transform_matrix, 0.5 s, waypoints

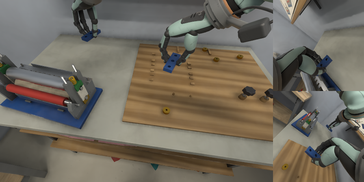R 489 -97 203, 1 1 -100, 50 86 1, 17, tips 12 25 104, 18 54 105, 3 55 105. L 630 142 203, -1 1 -100, -50 -87 0, 17, tips 13 -23 105, 19 -53 105, 3 -52 105. Base. Head 0 34. Camera 234 -7 400, 62 0 -78, 0 -100 -1
right matrix: -0.864 0.504 0.008 0.489 0.504 0.864 0.005 -0.097 -0.004 0.009 -1.000 0.203; gripper: 0.017; thumb: 0.012 0.025 0.104; index: 0.018 0.054 0.105; middle: 0.003 0.055 0.105
left matrix: 0.866 -0.500 -0.005 0.630 -0.500 -0.866 0.008 0.142 -0.009 -0.005 -1.000 0.203; gripper: 0.017; thumb: 0.013 -0.023 0.105; index: 0.019 -0.053 0.105; middle: 0.003 -0.052 0.105
base: 0.000 0.000 0.000
head: 0.000 0.601

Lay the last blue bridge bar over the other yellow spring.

right matrix: -0.864 0.504 0.008 0.490 0.504 0.864 -0.001 -0.088 -0.007 0.003 -1.000 0.204; gripper: 0.002; thumb: 0.014 0.045 0.097; index: 0.017 0.041 0.101; middle: 0.004 0.047 0.102
left matrix: 0.866 -0.500 -0.005 0.630 -0.500 -0.866 0.003 0.151 -0.006 0.000 -1.000 0.202; gripper: 0.002; thumb: 0.014 -0.044 0.098; index: 0.017 -0.042 0.101; middle: 0.003 -0.045 0.102
base: -0.007 0.102 0.181
